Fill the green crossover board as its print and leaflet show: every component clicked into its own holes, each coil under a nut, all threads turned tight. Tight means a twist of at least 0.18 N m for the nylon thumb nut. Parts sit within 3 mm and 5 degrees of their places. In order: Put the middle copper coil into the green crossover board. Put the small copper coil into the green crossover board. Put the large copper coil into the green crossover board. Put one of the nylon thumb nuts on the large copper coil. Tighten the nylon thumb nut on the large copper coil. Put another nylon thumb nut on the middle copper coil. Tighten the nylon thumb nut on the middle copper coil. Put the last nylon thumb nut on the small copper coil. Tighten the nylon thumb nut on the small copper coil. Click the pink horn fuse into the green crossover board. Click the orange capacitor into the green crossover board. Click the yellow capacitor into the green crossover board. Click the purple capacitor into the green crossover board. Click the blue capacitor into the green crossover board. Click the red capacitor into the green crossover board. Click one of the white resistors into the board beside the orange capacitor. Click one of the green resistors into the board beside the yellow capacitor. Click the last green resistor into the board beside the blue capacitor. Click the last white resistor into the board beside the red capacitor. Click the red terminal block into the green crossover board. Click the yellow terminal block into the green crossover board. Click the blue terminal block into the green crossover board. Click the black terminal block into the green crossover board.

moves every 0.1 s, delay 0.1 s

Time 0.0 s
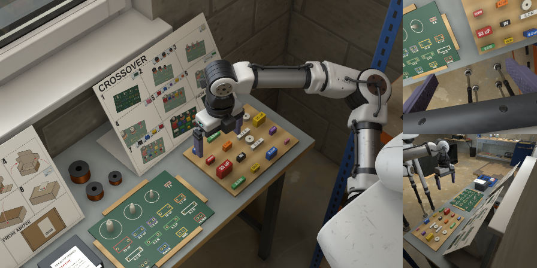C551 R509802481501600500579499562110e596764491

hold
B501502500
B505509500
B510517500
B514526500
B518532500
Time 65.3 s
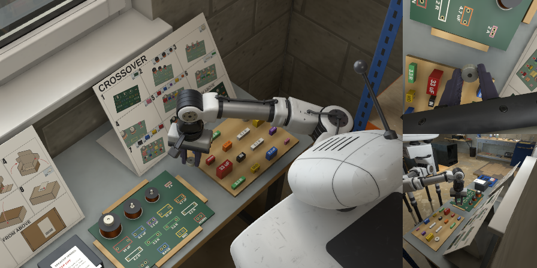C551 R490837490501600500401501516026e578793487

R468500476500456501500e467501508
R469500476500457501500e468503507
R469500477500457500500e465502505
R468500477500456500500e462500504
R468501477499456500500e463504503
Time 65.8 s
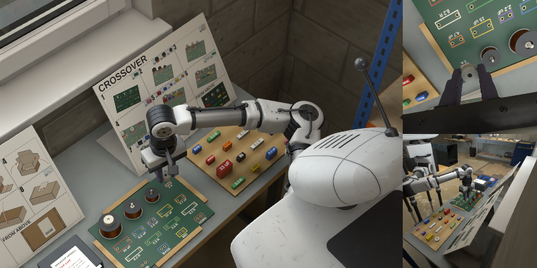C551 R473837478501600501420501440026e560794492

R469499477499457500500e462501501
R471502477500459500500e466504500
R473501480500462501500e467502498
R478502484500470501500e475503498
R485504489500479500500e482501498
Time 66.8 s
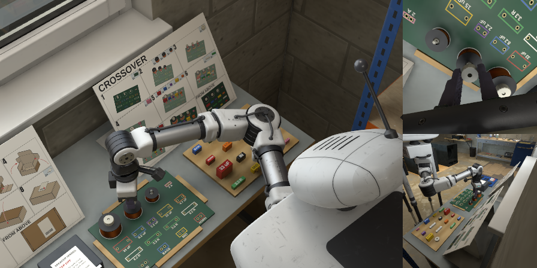C551 R452842462501600501508500400026e535797492

hold
hold
hold
R500501501
R500502501
R500505501
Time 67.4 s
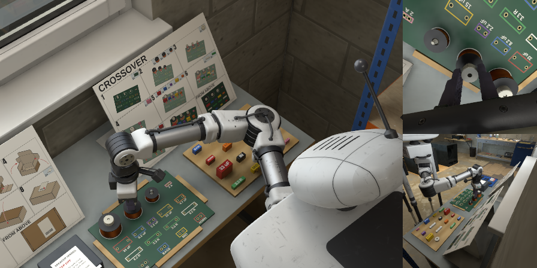C551 R452843463501600501508500400026e535798492

R501506500
R501506500
R500505500500503500500
R500503500500522500500
R500501500500543500500e501497501
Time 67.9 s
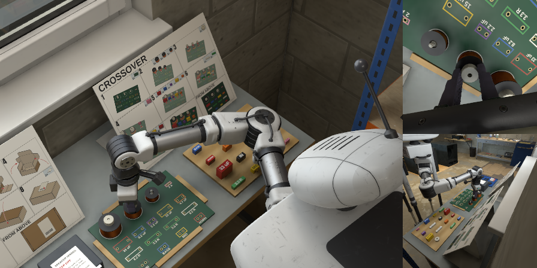C551 R452846463501600500503500400026e536800492

R500501500500554500500
R500501500500556500500
R500501500500556500500e501498501
R500501500501556500500
R500501500501556500500e501495500
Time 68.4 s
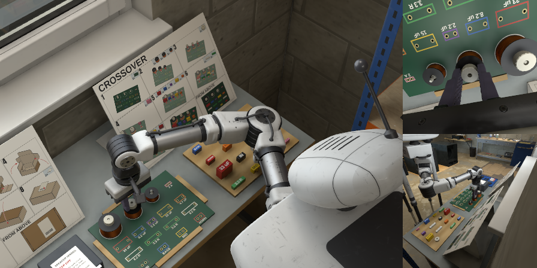C551 R452846463501600500418501442026e536799492

R500500500500555500500
R500500500500555500500
R500500500500556500500e500497500
R499500500500556500500
R499500500501556500500e500495500
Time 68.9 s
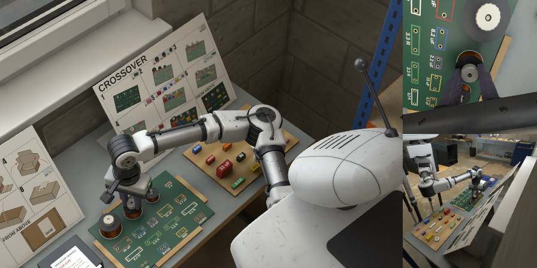C551 R452846463501600500408501540026e536798492

R499500500500556500500
R499500500500556500500e501494500
R499500500500556500500
R499500500500556500500
R499500500500556500500e501494500
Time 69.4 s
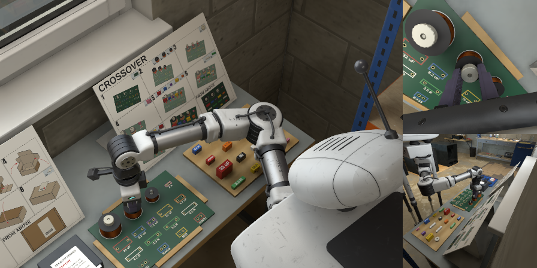C551 R452846463501600500486500599026e537796492

R499500500500556500500
R499500500501556500500
R499500500501555500500e500496500
R499500500500555500500e501494500
R499500501500556500500
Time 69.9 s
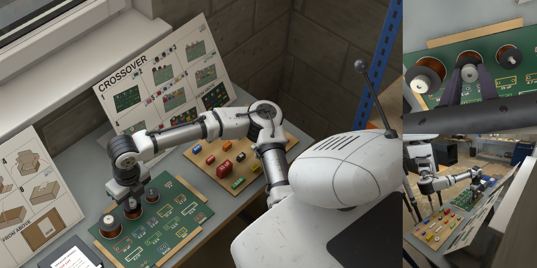C551 R452846463501600500570499571026e537794492

R499500501501556500500e499492499
R499500501501556500500
R500500500500556500500e499493499
R500500500500556500500
R500500500500556500500e499493499
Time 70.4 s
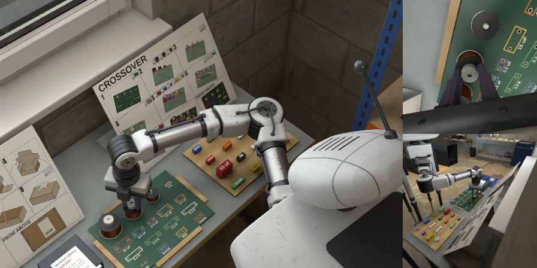C551 R452846463501600500594499467026e537790491

R500499500500552500500
R500499500500533500500
hold
R500499500500502500500
hold
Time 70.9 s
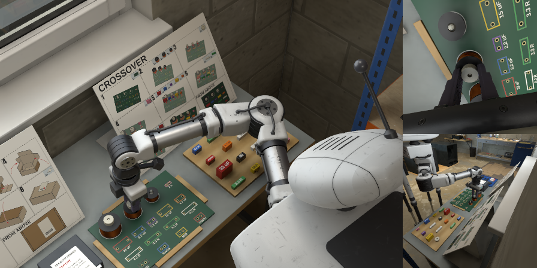C551 R452846463501600500559500419026e537789491

hold
R500499500500500500510
R500499500500500500507
hold
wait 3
R500501500500496500500
